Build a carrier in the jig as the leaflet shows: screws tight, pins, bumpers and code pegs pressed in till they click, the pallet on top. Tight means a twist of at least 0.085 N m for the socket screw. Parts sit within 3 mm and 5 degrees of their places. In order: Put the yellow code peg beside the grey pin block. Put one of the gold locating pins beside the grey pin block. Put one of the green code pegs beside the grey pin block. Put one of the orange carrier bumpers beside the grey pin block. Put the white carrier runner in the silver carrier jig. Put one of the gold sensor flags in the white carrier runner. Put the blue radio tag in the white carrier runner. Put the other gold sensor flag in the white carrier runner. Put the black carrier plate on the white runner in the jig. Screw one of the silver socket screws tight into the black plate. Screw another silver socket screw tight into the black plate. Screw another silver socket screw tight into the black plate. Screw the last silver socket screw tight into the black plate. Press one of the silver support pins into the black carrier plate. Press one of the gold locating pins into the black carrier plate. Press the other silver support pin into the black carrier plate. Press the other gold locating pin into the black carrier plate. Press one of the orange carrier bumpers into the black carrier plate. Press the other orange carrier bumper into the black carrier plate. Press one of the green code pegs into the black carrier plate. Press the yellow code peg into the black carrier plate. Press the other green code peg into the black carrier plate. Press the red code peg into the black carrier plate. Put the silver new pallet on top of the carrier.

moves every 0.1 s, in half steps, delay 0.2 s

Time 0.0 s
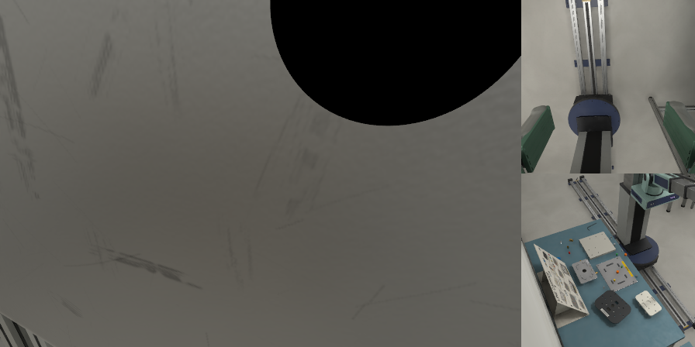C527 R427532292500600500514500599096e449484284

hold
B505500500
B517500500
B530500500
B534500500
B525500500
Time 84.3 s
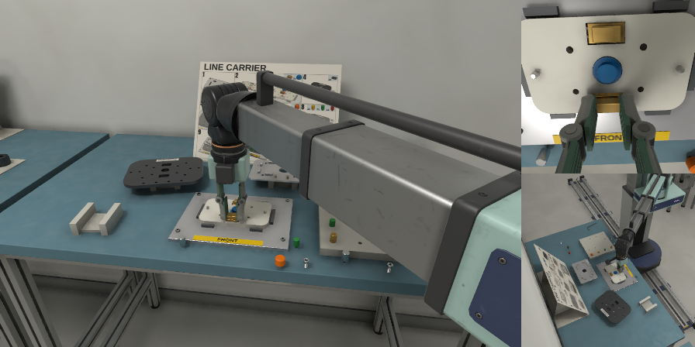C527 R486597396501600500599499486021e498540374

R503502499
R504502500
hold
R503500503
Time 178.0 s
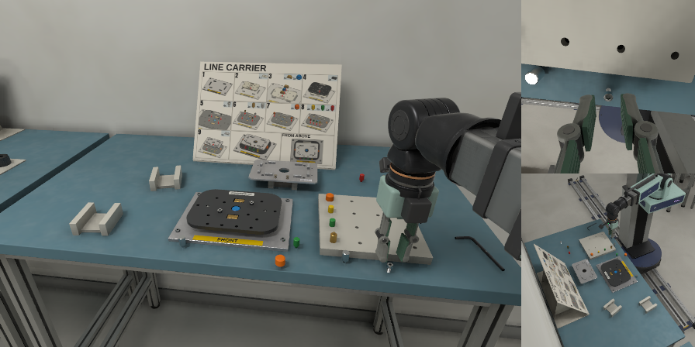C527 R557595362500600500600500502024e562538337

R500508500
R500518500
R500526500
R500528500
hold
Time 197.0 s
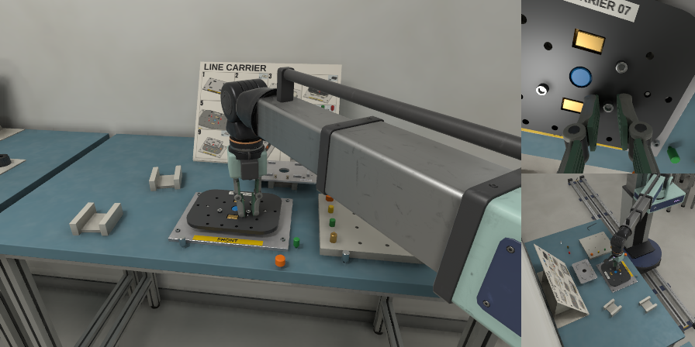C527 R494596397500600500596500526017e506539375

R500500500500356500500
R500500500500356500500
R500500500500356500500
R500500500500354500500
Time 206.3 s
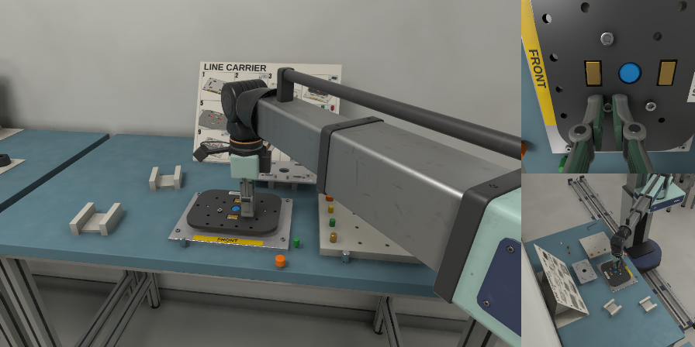C527 R494596397500600500523500597009e506539375

R500498500500644500500
R500498500501644498500
R500498500501646498500
R500498500501646498500
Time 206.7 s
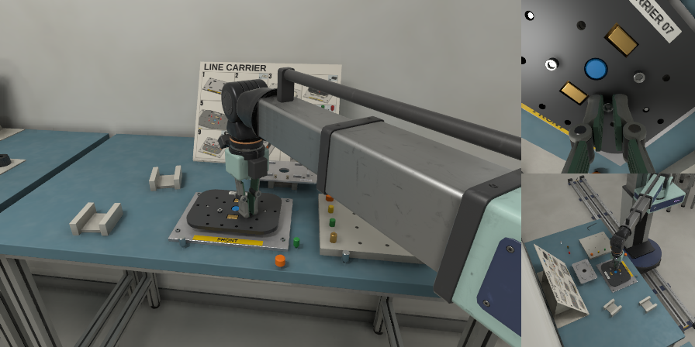C527 R494596397500600500588500548009e506539375

R500498500502646501500
R500498500502644501500
R500498500502644501500
R500498500500646500500
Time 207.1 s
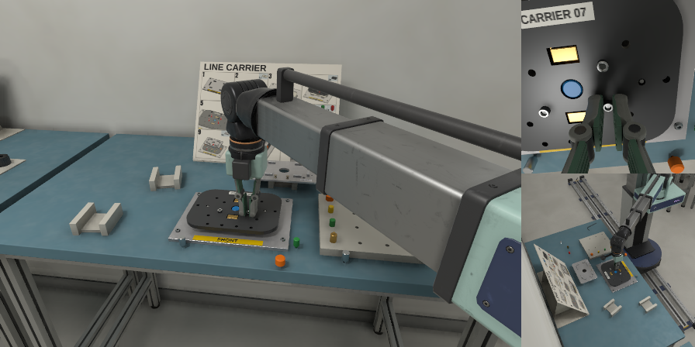C527 R494596397500600500594500467009e506539375

R500498500500646500500
R500498500500646500500
R500498500500644500500
R500498500500644500500
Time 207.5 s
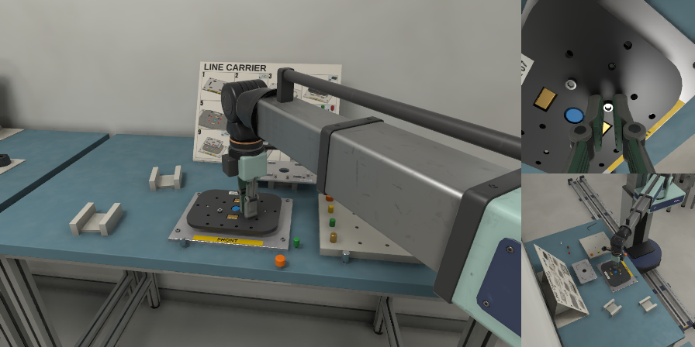C527 R494596397500600500539500408009e506539375

R500498500500646500500
R500498500500638500500
R500498500500600500500
hold
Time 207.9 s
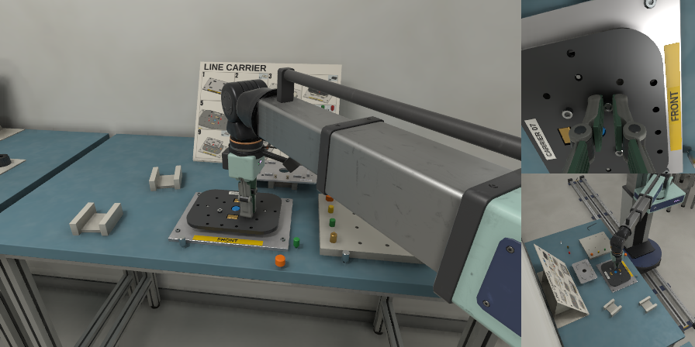C527 R494596397500600500468500405009e506539375

hold
hold
hold
hold
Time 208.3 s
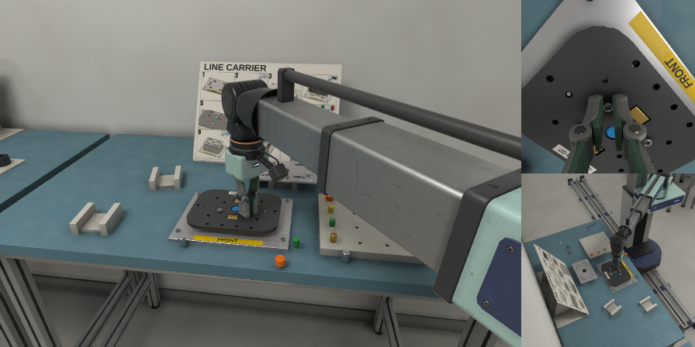C527 R494596397500600500424500435009e506539375

R500498500500498500514
R500498500500490500508
R500498500500454500500
R500498500500412500500
R500500500500382500500
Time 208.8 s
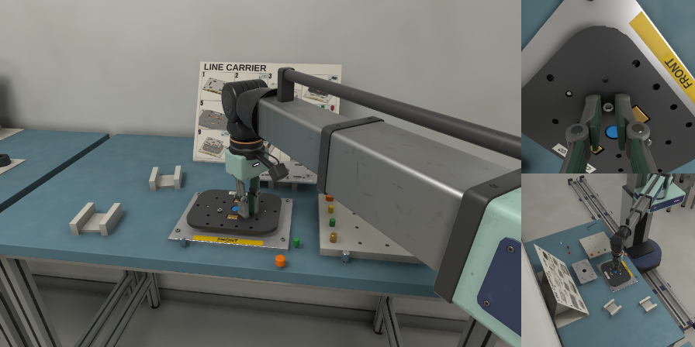C527 R494596397500600500425500434013e506539375

R501500498500368500500
R501500498500364500500
R500500500500364500500
R500500500500364500500
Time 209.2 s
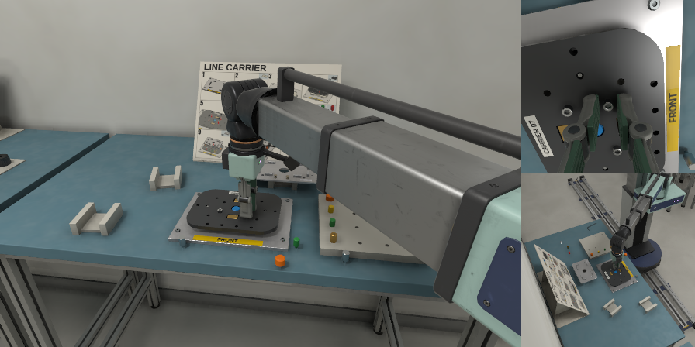C527 R494596397500600500482500402017e506539375

R500500500500364500500
R500500500500364500500
R500500500500364500500
R500500500500364500500
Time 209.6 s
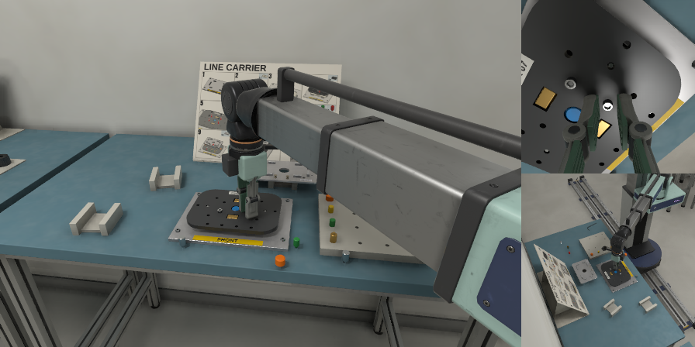C527 R494596397500600500556500417017e506539375

R500500500500364500500
R500500500500364500500
R500500500500364500500
R500500500500362500500
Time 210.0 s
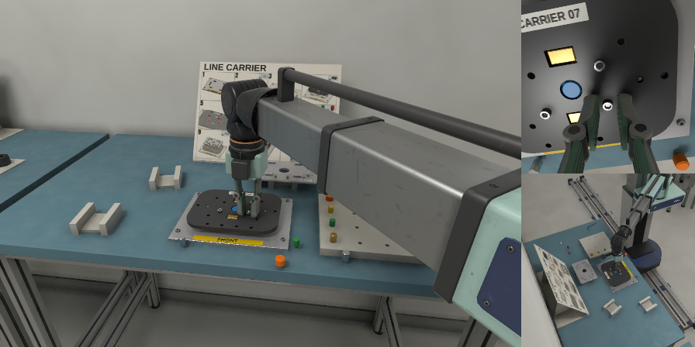C527 R494596397500600500596500472017e506539375

R500500500498362499500
R500500500498364499500
R500500500500364500500
R500500500500364500500
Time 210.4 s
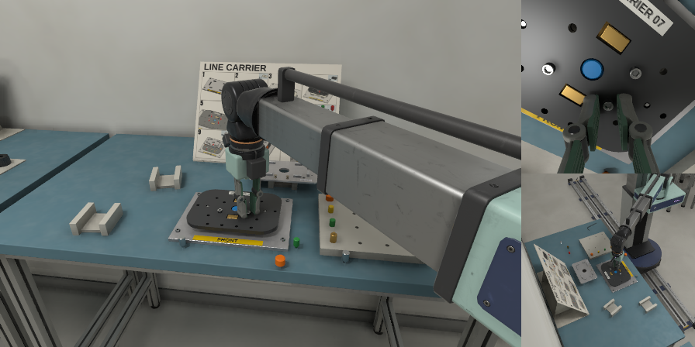C527 R494596397500600500582500557017e506539375

R500500500500364500500
R500500500500364500500
R500500500500364500500
R500500500500364500500
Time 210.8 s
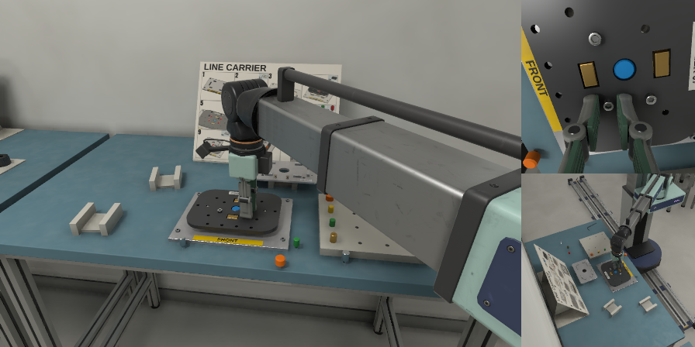C527 R494596397500600500519500598017e506539375

R500500500500364500500
R500500500500364500500
R500500500500362500500
R500500500500362500500
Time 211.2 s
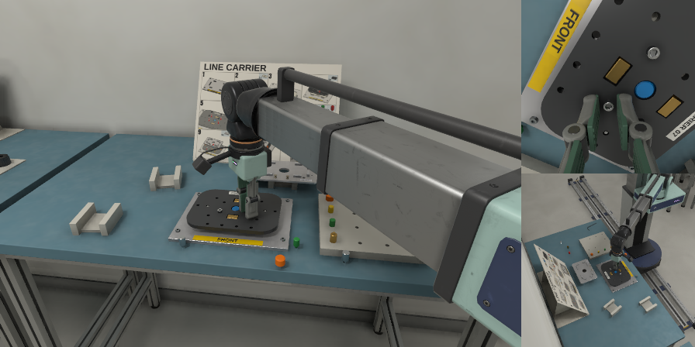C527 R494596397500600500444500583017e506539375

R500500500500370500483
R500500500500410500500
R500500500500460500500
R500500500500530500500
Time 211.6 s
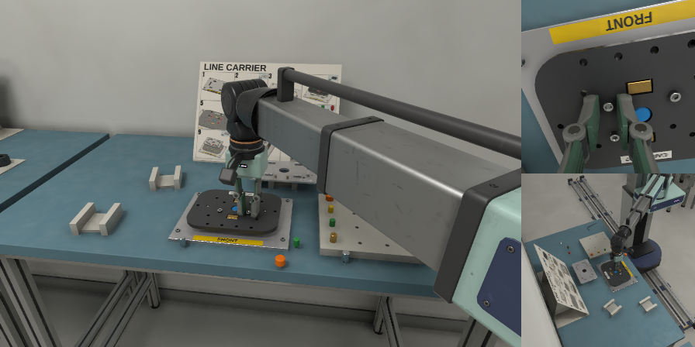C527 R494596397500600500402500520017e506539375

R500500500500584500500
R500500500500618500500
R500500500500632500500
R500500500500636500500
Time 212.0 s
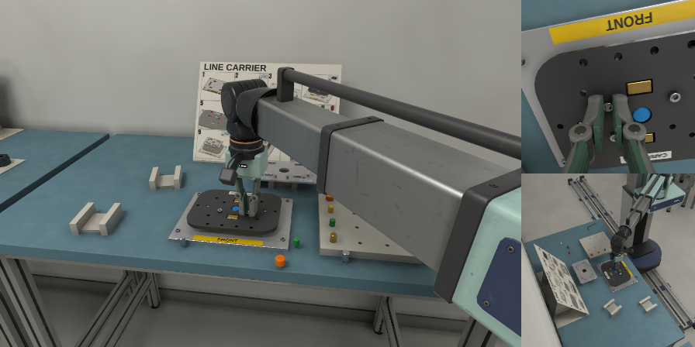C527 R494596397500600500404500528008e506539375

R500500500500636500500
R500500500500636500500
R500500500500636500500
R500500500500636500500
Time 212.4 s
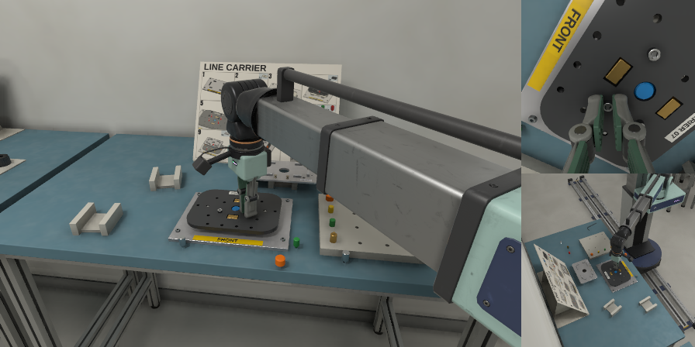C527 R494596397500600500459500591008e506539375

R500500500500636500500
R500500500501636498500
R500500500501636498500
R501500498501636498500
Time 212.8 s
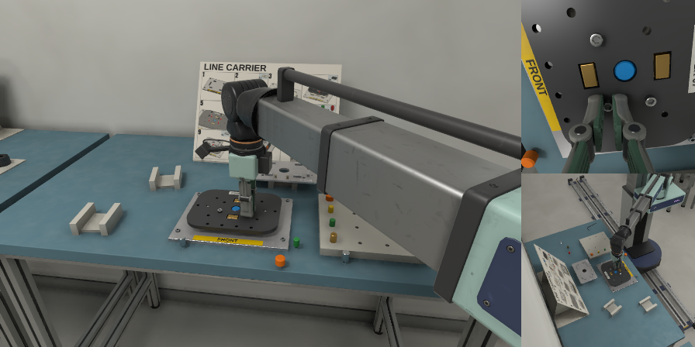C527 R494596397500600500535500594008e506539375

R501500498500638500500
R501500498502638501500
R500500500500638500500
R500500500500636500500
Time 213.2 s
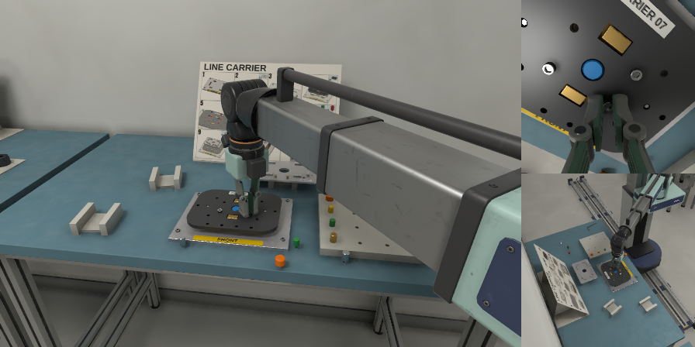C527 R494596397500600500591500542009e506539375

R499500502500636500500
R500500500500636500500
R500500500502632501500
R500500500500596500500
